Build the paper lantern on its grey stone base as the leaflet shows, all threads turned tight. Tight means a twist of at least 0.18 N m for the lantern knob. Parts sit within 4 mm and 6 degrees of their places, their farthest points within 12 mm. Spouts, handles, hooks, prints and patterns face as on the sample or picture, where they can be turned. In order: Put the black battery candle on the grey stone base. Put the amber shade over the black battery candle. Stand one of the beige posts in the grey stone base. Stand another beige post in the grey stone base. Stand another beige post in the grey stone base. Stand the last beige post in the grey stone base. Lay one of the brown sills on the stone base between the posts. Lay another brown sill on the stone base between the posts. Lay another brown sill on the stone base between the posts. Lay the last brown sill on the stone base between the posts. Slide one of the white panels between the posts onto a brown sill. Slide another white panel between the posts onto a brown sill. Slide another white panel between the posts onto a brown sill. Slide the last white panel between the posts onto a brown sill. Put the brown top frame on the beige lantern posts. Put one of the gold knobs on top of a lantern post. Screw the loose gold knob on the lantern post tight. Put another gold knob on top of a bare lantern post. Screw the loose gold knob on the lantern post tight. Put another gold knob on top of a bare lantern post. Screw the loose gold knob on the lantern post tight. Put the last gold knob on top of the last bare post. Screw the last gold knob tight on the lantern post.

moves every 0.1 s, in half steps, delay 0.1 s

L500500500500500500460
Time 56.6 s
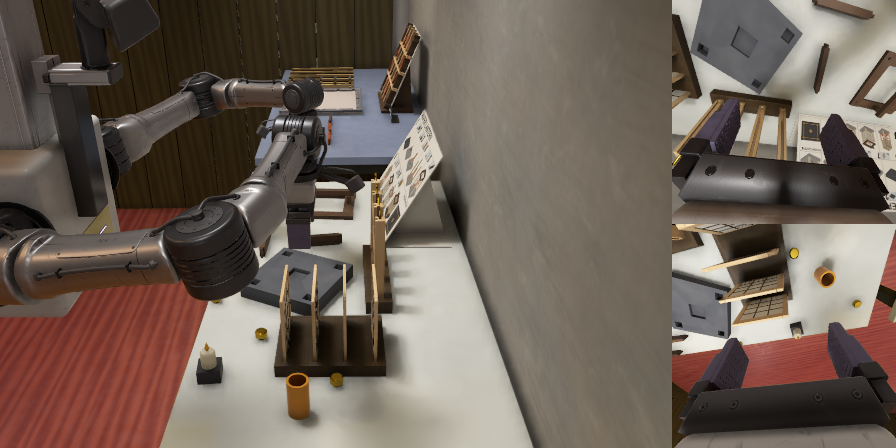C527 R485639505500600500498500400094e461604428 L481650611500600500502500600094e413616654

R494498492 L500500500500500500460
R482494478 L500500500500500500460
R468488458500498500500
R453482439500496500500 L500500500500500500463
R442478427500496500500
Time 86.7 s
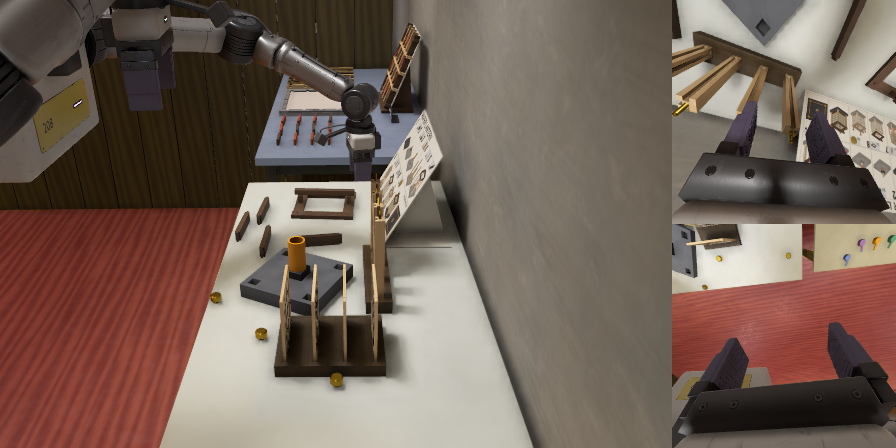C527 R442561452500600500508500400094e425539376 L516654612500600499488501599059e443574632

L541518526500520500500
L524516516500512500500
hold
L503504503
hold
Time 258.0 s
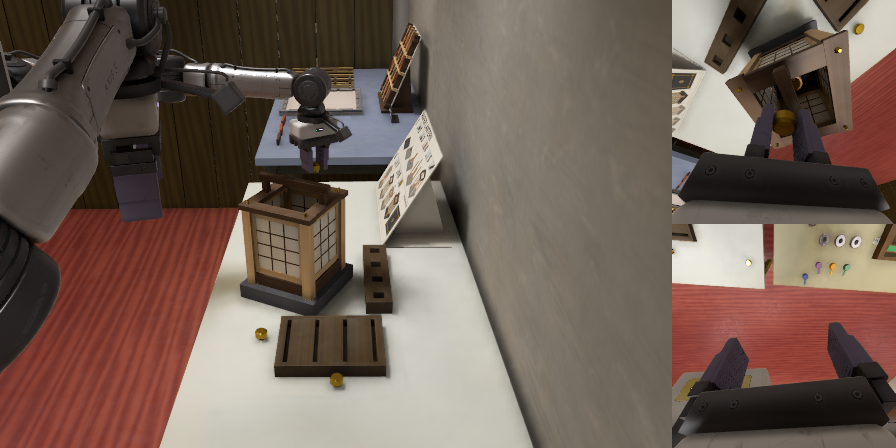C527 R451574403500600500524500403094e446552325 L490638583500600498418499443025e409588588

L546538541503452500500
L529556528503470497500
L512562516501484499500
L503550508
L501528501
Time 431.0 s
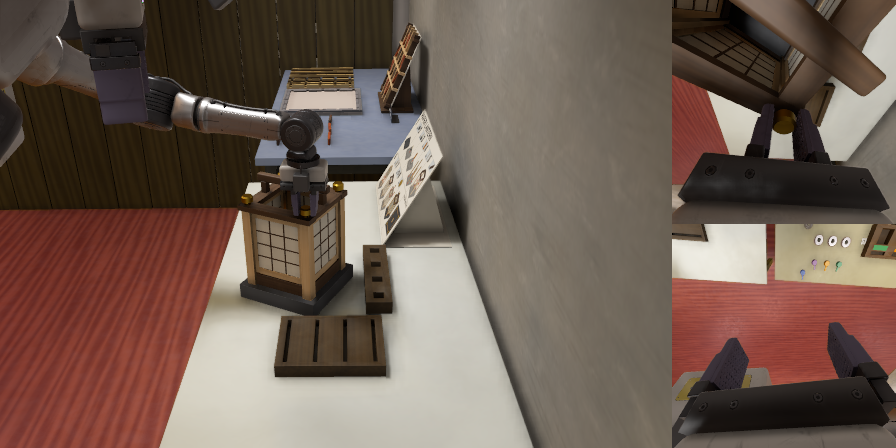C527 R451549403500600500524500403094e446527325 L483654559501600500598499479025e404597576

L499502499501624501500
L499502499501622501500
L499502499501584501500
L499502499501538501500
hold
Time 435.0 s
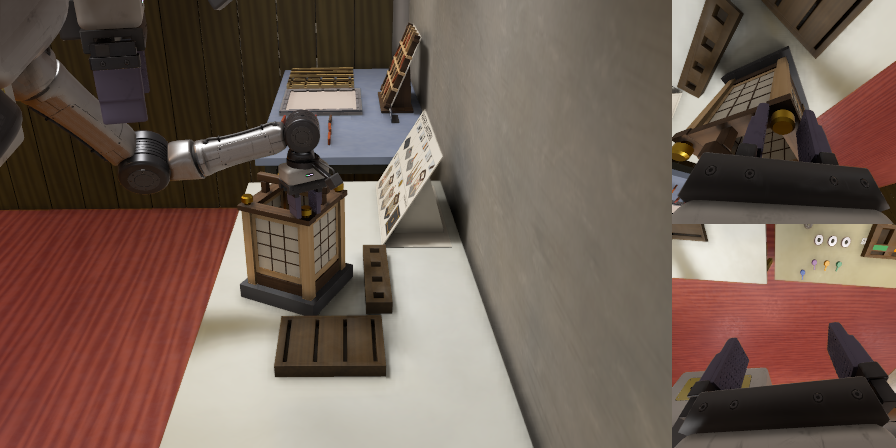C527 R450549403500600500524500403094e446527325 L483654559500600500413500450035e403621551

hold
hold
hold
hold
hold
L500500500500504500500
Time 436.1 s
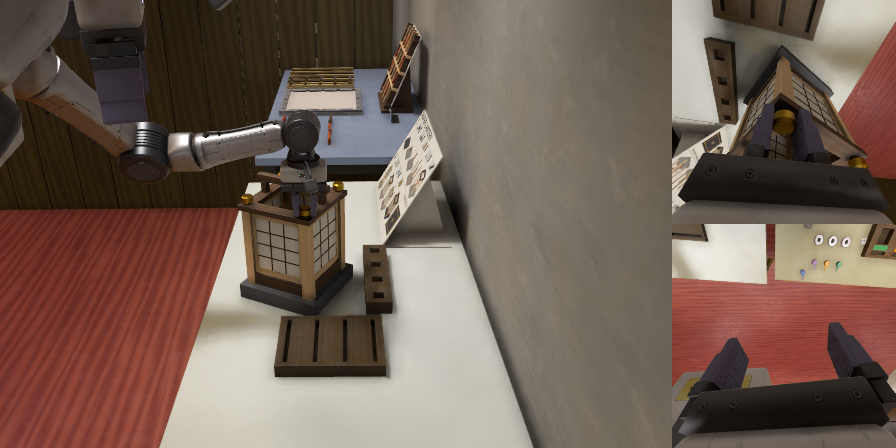C527 R450549403500600500524500403094e446527325 L483654559500600501401500510025e402618557

L500500500499624499500
L500500500499624499500
L500500500499624499500
L501500499500626500500
L501500499500626500500
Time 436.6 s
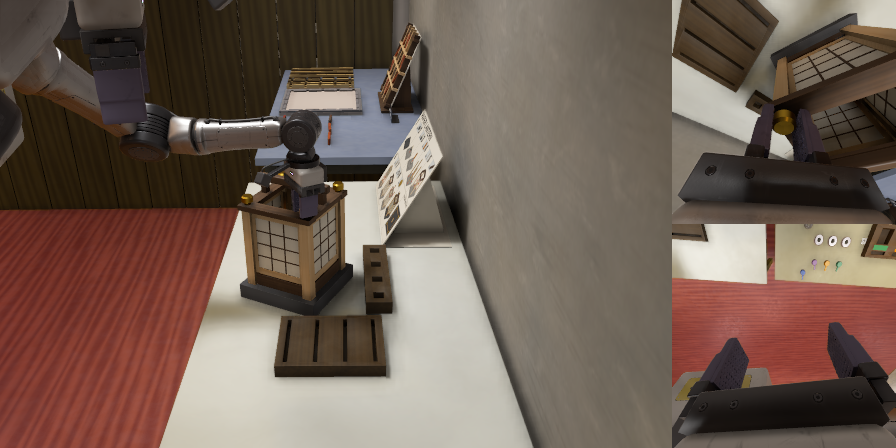C527 R450549403500600500524500403094e446527325 L483654559500600501465500593025e401610566

L501500499497624500500
L501500499499624501500
L501500499499624501500
L499500499497626500500
L499500499499626501500
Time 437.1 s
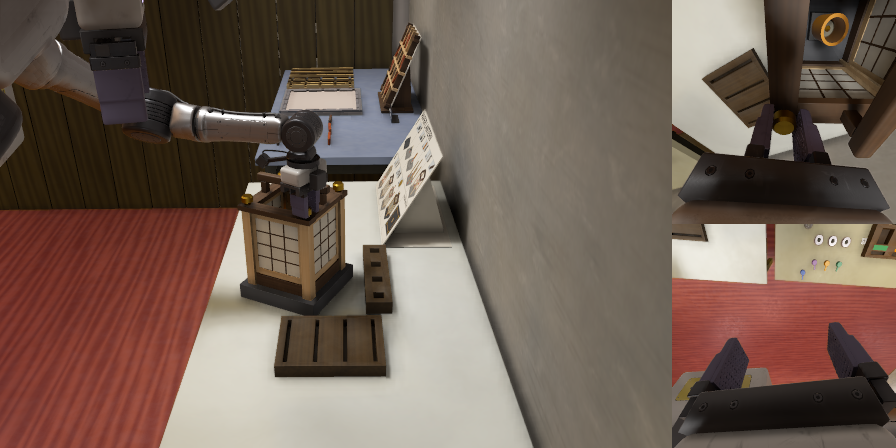C527 R450549403500600500524500403094e446527325 L483654559500600500568499573025e403603572

L499500499499626501500
L499500499499624501500
L499500499499624501500
L499500499500624503500
L499500499500624503500
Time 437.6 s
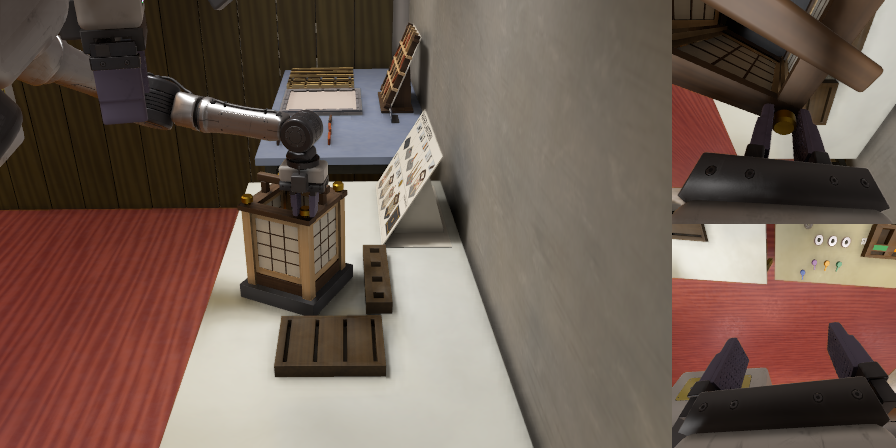C527 R451549403500600500524500403094e446527325 L483654559501600500596499471025e404597576

L499500499500626503500
L499500499501622501500
L499500499501586501500
L500500500501538501500
hold
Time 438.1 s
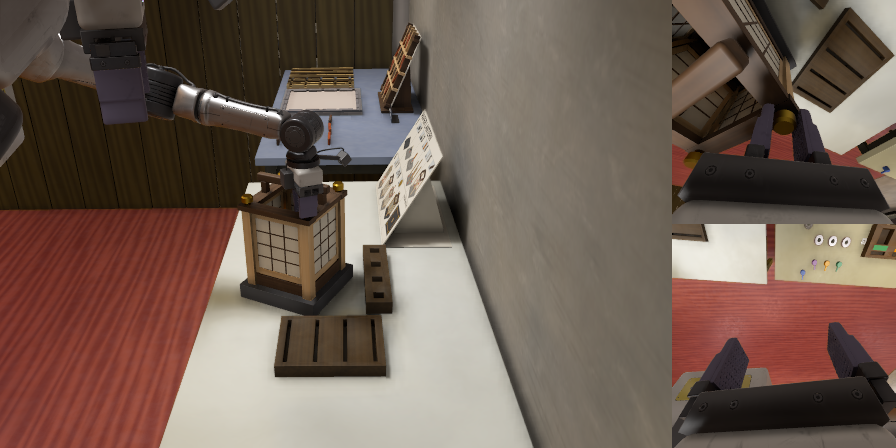C527 R451549403500600500524500403094e446527325 L483654559500600500534500406025e405593578

hold
L499500499501500501510
hold
hold
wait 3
L501500501500496500500
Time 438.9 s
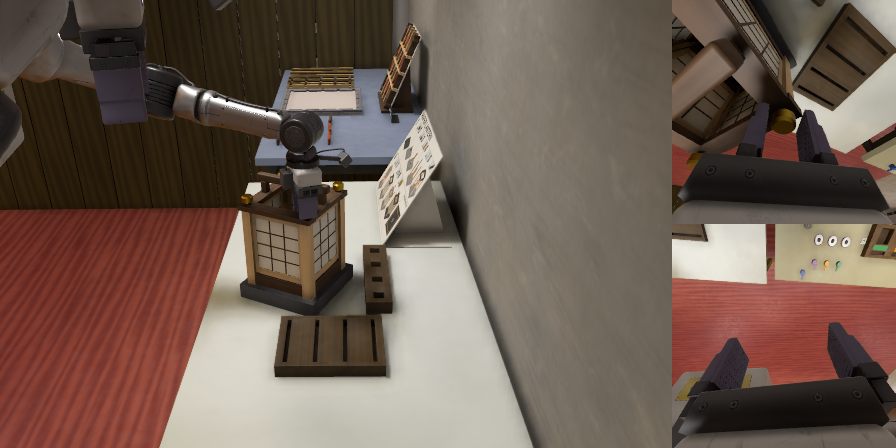C527 R450549403500600500524500403094e446527325 L483654559500600500533500406035e405593578

L501500501500462500500
L500500500500420500500
L500500500500392500500
L500500500500386500500e497512495
L500500500500386500500
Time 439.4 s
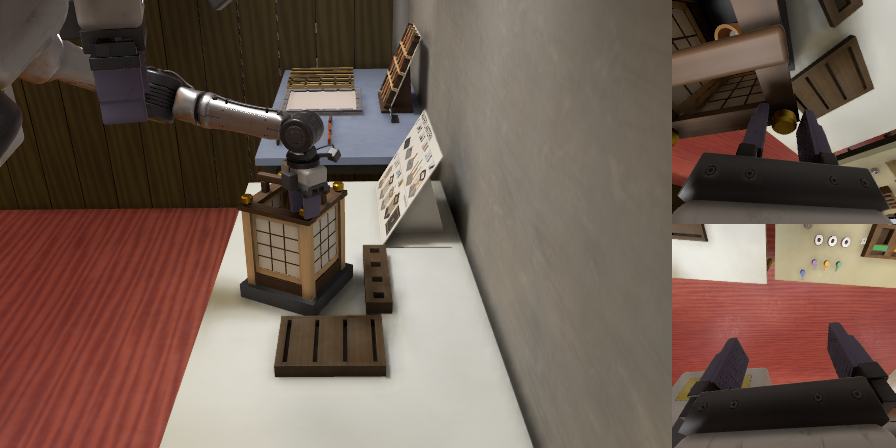C527 R450549403500600500524500403094e446527325 L483654559500600500572500431035e405595577

L500500500500384500500
L500502500500384500500
L500502500500384500500
L500500500500386500500
L500500500500386500500
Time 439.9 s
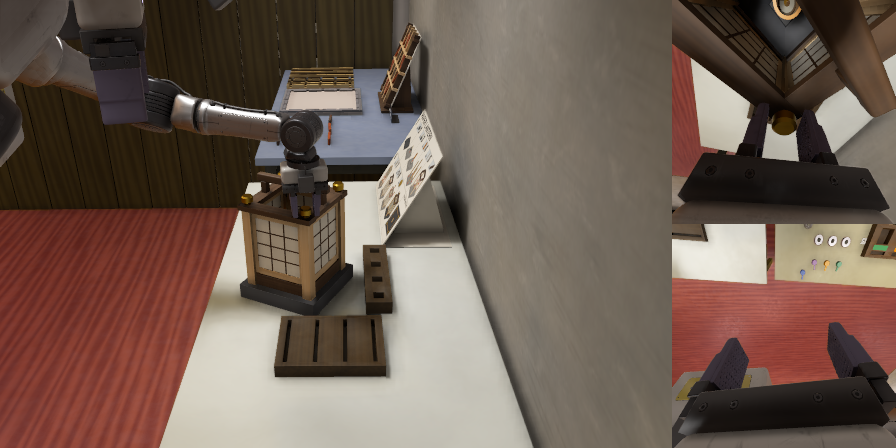C527 R450549403500600500524500403094e446527325 L483654559500600500596500526035e403599575

L500500500500386500500
L500500500500384500500
L501500499500384500500
L500500500500384500500
L500500500500386500500
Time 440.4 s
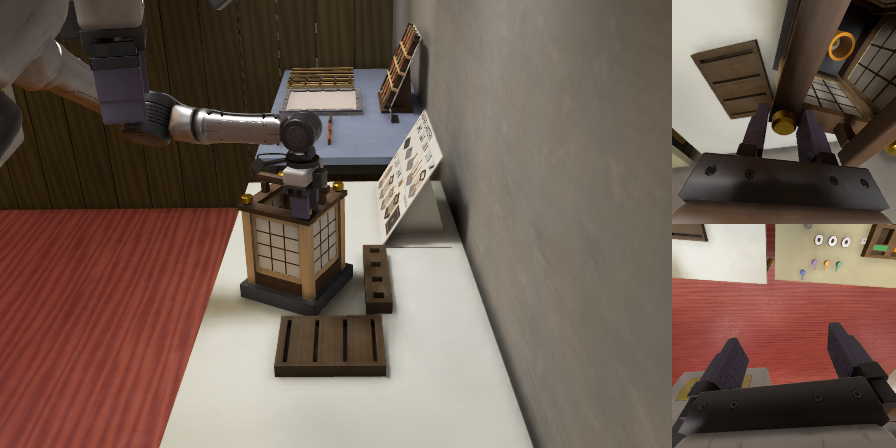C527 R450549403500600500524500403094e446527325 L483654559501600500527500596035e402605571

L500500500500386500500
L500500500500384500500
L500500500500384500500
L499500499500386500500e500522473
L499502499500386500500
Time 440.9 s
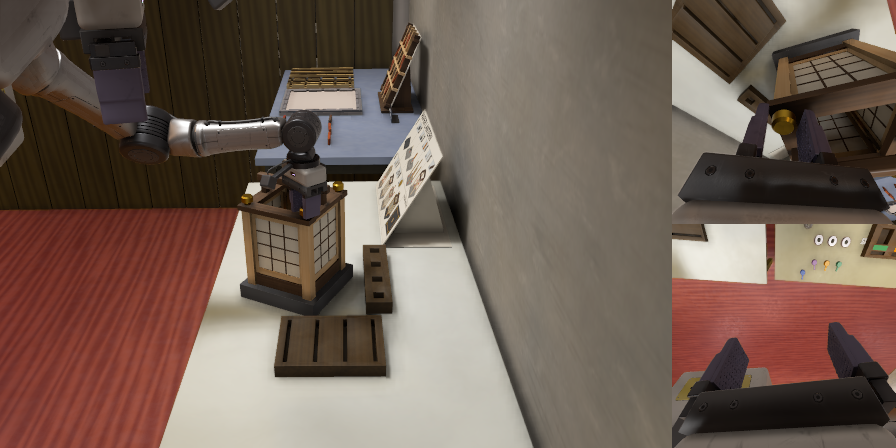C527 R450549403500600500524500403094e446527325 L483654559501600500432500573035e401612564

L500500500500386500500
L500502500500386500500
L501500499500384500500
L500500500500388500500
L500500500501422501500
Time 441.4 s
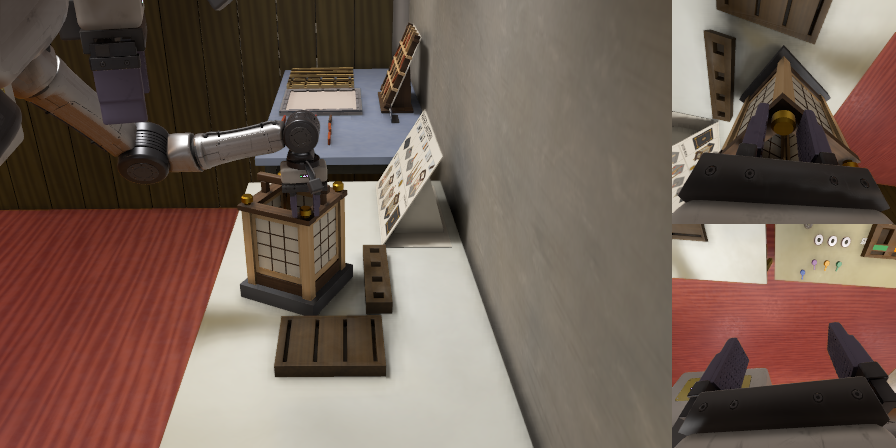C527 R450549403500600500524500403094e446527325 L483654559500600500402500480035e402619555

L500500500501466501500
hold
hold
L500500500500500500480
hold
hold
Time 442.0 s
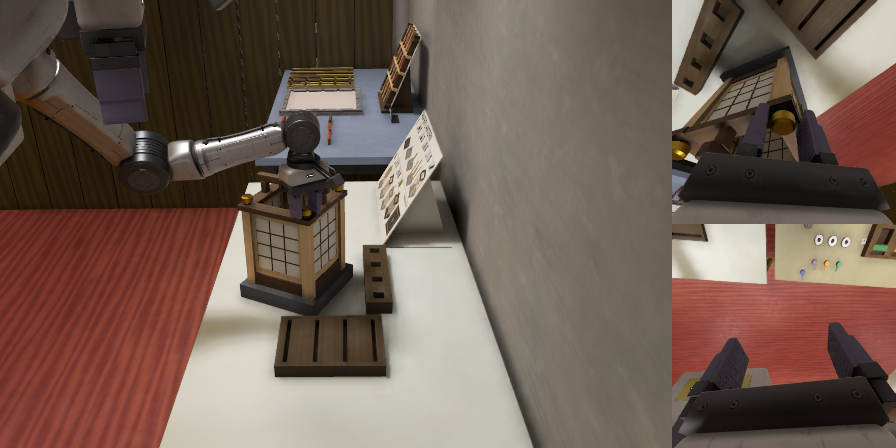C527 R450549403500600500524500403094e446527325 L483654559499600500415500447035e403621551

hold
hold
hold
L500500500500504500500
L500500500500540500500e496490523
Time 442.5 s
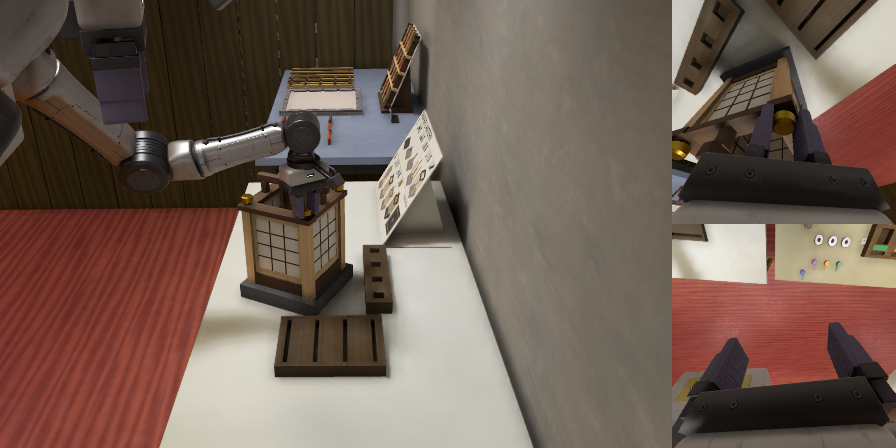C527 R450549403500600500524500403094e446527325 L483654559500600500415500447026e403621551

L500500500500588500500
L500500500500618500500
L500500500499624499500
L500500500499624499500
L500500500499624499500
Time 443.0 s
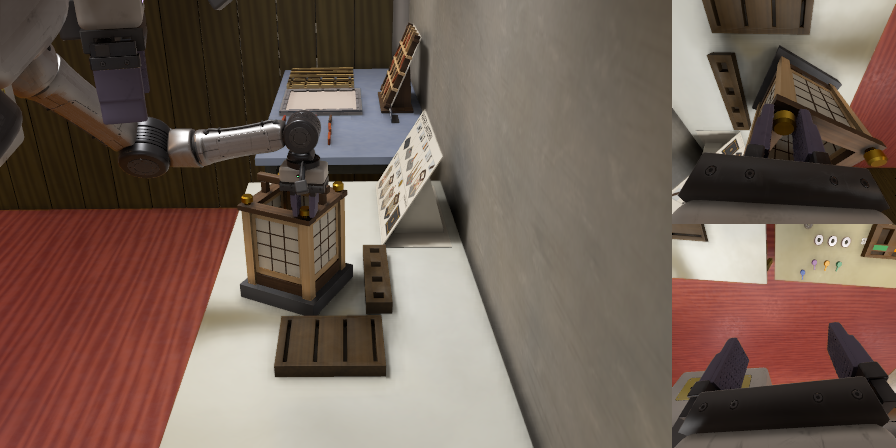C527 R450549403500600500524500403094e446527325 L483654559500600501404500528026e402616559

L501500499500624500500
L501500499500624500500
L501500499499626499500
L501500499497626500500
L501500499499624501500
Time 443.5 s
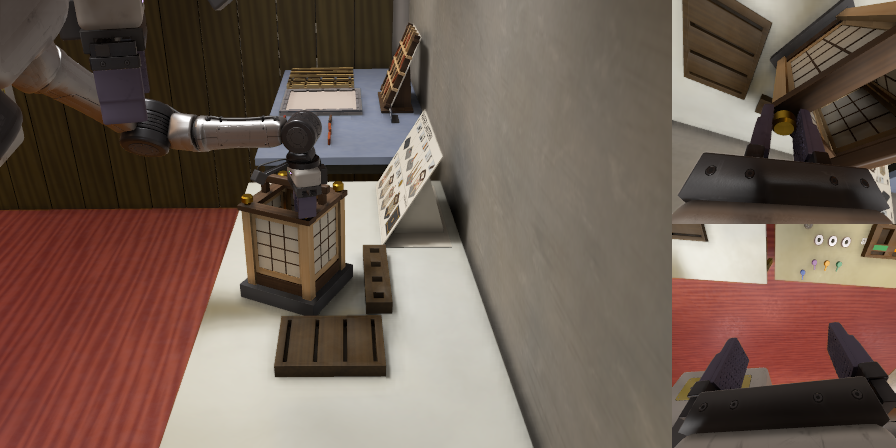C527 R450549403500600500524500403094e446527325 L483654559500600501483500599026e402609568

L500500497499624501500
L499500499499626501500
L499500499499626501500
L499500499499624501500
L499500499499624501500
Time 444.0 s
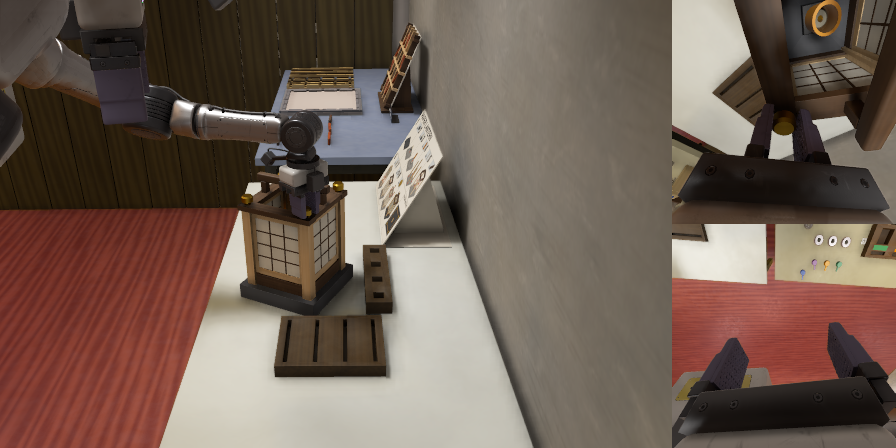C527 R451549403500600500524500403094e446527325 L483655559501600500581499559026e403602573

L499500499499626501500
L499500499499626501500
L499500499500624503500
L499500499500624503500
L499500499501624501500
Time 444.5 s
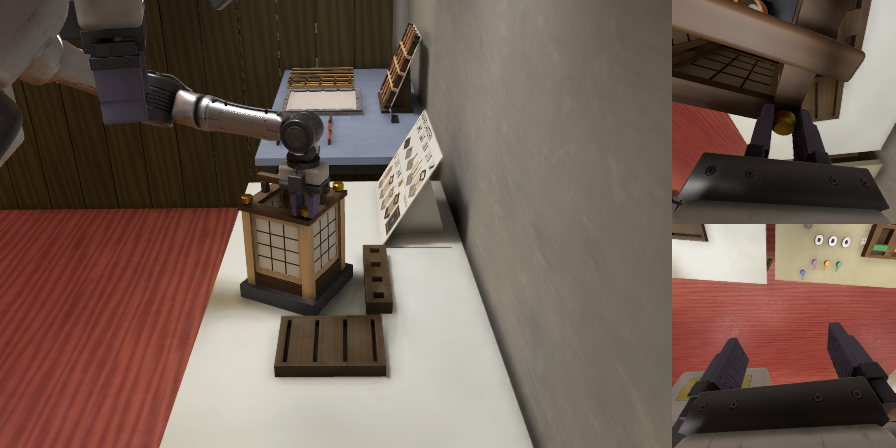C527 R451549403500600500524500403094e446527325 L483655559500600500589499454026e404596577

L499500499501622501500
L499500499501586501500
L499500499501538501500
hold
hold
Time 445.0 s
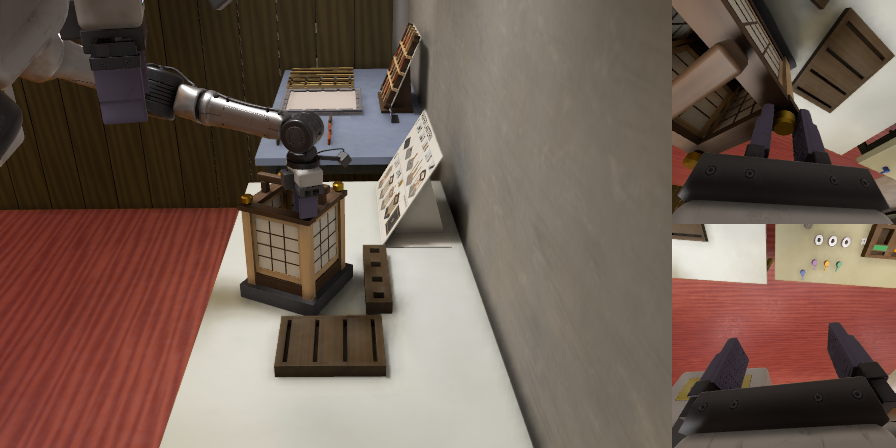C527 R451549403500600500524500403094e446527325 L483655559500600500537500407026e405593578

L499500499501500501510
hold
hold
hold
L501500501500496500500
L501500501500460500500
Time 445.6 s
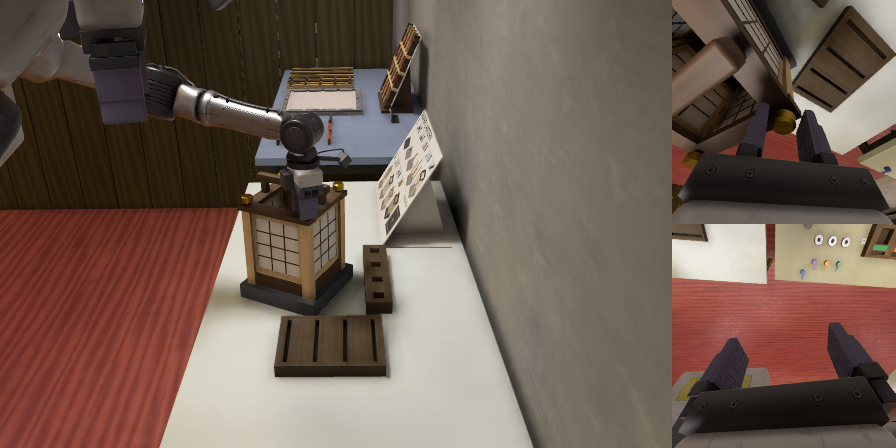C527 R450549403500600500524500403094e446527325 L483655559500600500536500407036e405593578

L500500500500414500500
L500500500500386500500
L500500500500380500500
L500500500500378500500e495512493
L499500501500378500500
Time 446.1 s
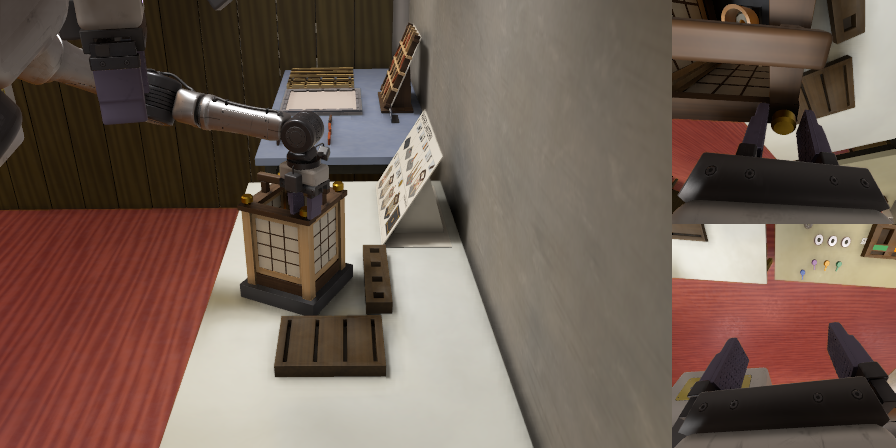C527 R450549403500600500524500403094e446527325 L483655559500600499588500453036e404596577

L500500500500378500500
L500502500500378500500
L501500499500378500500
L500500500500378500500
L500500500500378500500
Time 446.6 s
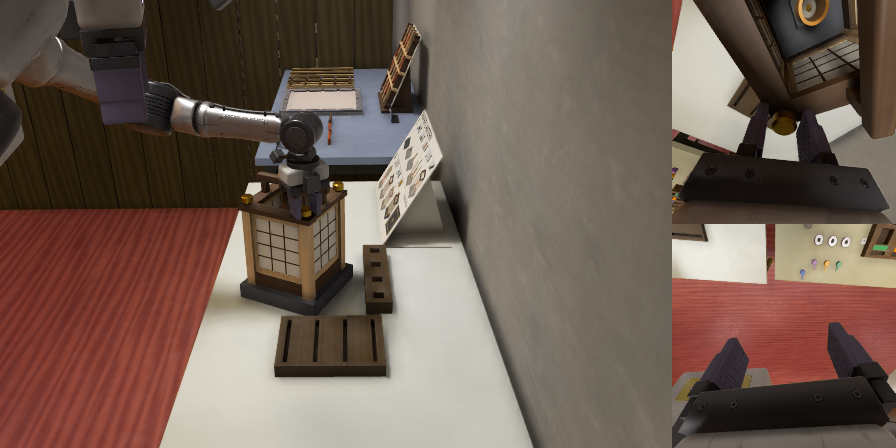C527 R450549403500600500524500403094e446527325 L483655559501600499582500557036e403600574

L500500500500378500500
L500500500500380500500
L500500500500380500500
L499502499500378500500
L500500500500378500500
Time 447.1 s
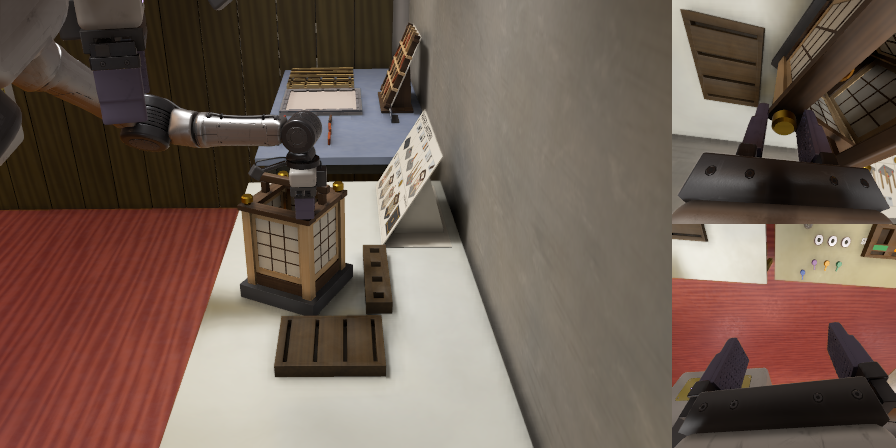C527 R450549403500600500524500403094e446527325 L483655559501600500489500599036e402607569

L500500500500378500500
L500500500500378500500
L500500500500378500500
L500500500500382500500e504524469
L500500500500418500500
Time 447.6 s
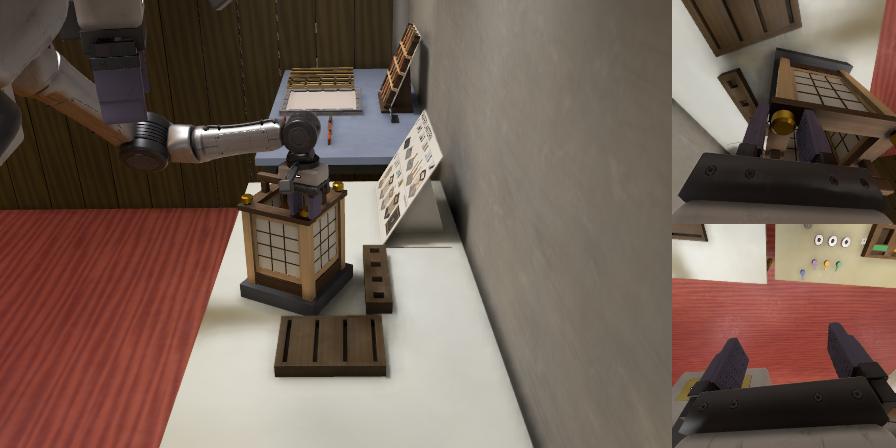C527 R450549403500600500524500403094e446527325 L483655559501600500407500536036e401615561

L500500500500464500500
hold
hold
L500500500500502500479
hold
L500500500500500500500
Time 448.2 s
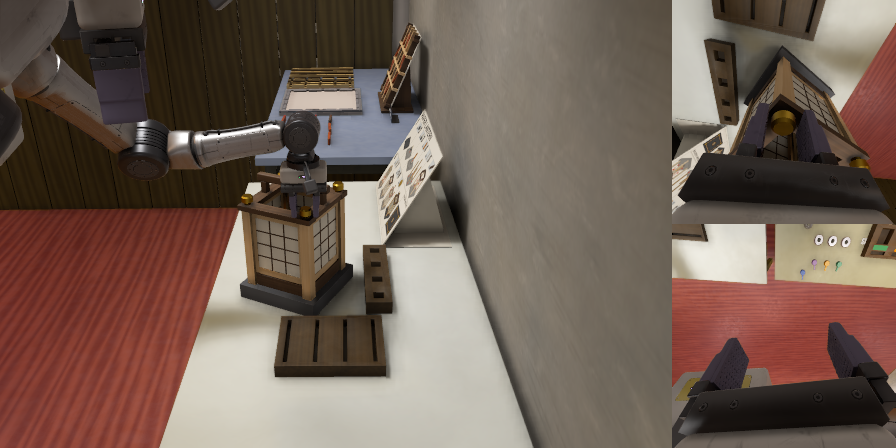C527 R450549403500600500524500403094e446527325 L483655559500600500400500500036e402617558

hold
hold
hold
L500500500500502500500
L500500500500536500500
L500502500500582500500
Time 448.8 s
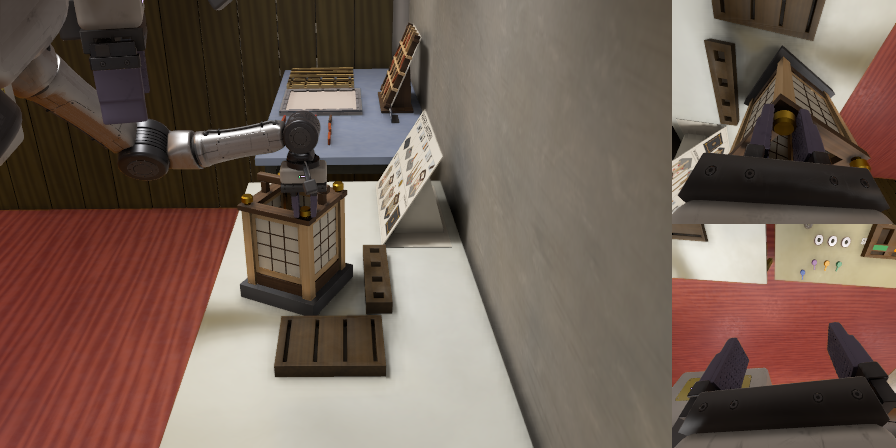C527 R451549403500600500524500403094e446527325 L483655559500600500400500500025e402617558

L500504500500608500500
L500506500500614500500
L500508500500614500500
L499512499500616500500
L499514499500616500500
